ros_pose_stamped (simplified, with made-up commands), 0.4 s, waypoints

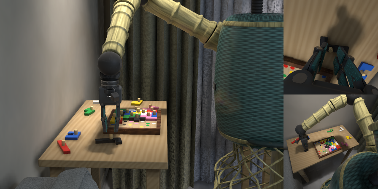R 598 188 63, 0 0 -100, 100 6 0, 28. Camera 406 1597 502, 5 -97 -22, -100 -5 0
pose: {position: {x: 0.5982, y: 0.1883, z: 0.0631}, orientation: {x: -0.684, y: -0.730, z: 0.000, w: 0.000}}
gripper: {position: 0.0280}

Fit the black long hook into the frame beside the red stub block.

pose: {position: {x: 0.5982, y: 0.1884, z: 0.0539}, orientation: {x: -0.684, y: -0.729, z: -0.002, w: 0.001}}
